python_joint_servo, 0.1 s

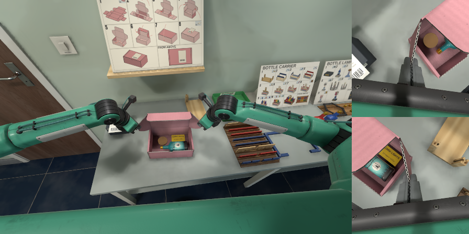R joints 57 50 -72 122 55 -73 23, 530 -156 900, 34 25 -90, 72 -69 8, 2. L joints 66 51 -82 122 58 -67 24, 532 154 901, 33 -27 -90, -74 -67 -7, 2. Torso joints 654. Base. Head -4 50. Camera 131 -5 1440, 64 -4 -77, -7 -100 0
right.servo_j([1.000, 0.876, -1.263, 2.137, 0.952, -1.266, 0.393])
right.gripper.move(0.002)
left.servo_j([1.147, 0.896, -1.432, 2.124, 1.005, -1.166, 0.419])
left.gripper.move(0.002)
torso.move(0.654)
base.move(0.000, 0.000, 0.000)
head.move(-0.069, 0.873)

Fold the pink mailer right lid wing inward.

right.servo_j([0.979, 0.837, -1.250, 2.160, 0.887, -1.339, 0.594])
right.gripper.move(0.000)
left.servo_j([1.123, 0.861, -1.416, 2.143, 0.938, -1.234, 0.625])
left.gripper.move(0.000)
